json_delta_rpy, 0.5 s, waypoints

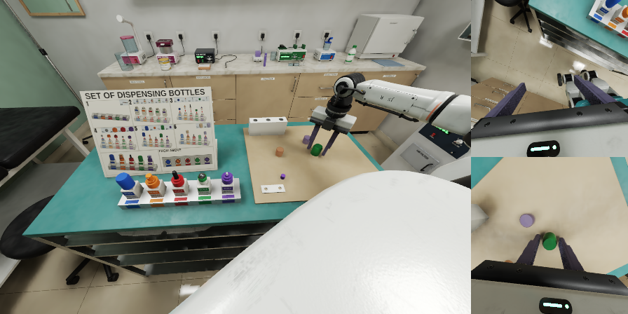R 324 -603 34, 0 0 -100, -97 -25 0, 49. L 330 310 250, 0 0 -100, 0 -100 0, 128. Base. Head -36 46. Camera 135 -47 481, 56 -41 -72, -59 -81 0

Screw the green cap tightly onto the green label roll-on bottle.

{"right": {"position": {"x": 0.4, "y": 0.1, "z": 0.7}, "rotation": {"roll": 0.0, "pitch": -0.1, "yaw": 0.0}, "grip": 0.22}, "left": {"position": {"x": -0.1, "y": -0.2, "z": 0.1}}, "base": {"forward": -0.2, "left": 0.0, "turn_left": 0.0}}
